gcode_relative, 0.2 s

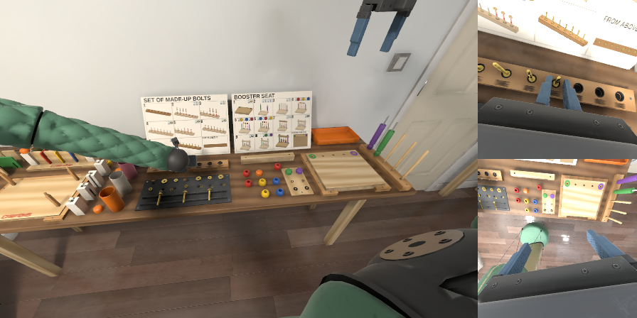R 490 -556 524, 0 0 -100, 0 -100 0, 110. L 810 -73 40, 67 -21 -71, -30 -95 0, 22. Base. Camera 138 -39 619, 69 -30 -66, -40 -92 0

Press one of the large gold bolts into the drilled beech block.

T2 G91 G1 X-4.0 Y1.5 Z2.8
